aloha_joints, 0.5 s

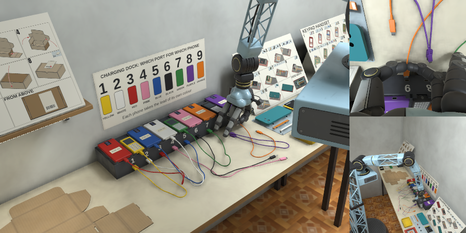R joints 48 74 8 90 -13 15 -105, 578 -423 29, 7 4 -100, 30 95 6, 0, tips 0 -12 159, 30 113 167, 0 7 161, -30 107 170. Torso joints 793. Base. Camera 16 808 822, 52 -71 -48, -83 -55 -8
[0.830, 1.287, 0.148, 1.578, -0.234, 0.269, -1.832, 0.00, 0.000, -0.012, 0.159, 0.030, 0.113, 0.167, 0.000, 0.007, 0.161, -0.030, 0.107, 0.170, 0.793, 0.000, 0.000, 0.000]

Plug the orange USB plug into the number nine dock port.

[0.829, 1.290, 0.148, 1.573, -0.234, 0.268, -1.830, 0.00, 0.000, -0.005, 0.155, 0.030, 0.108, 0.170, 0.000, -0.004, 0.155, -0.030, 0.100, 0.173, 0.793, 0.000, 0.000, 0.000]
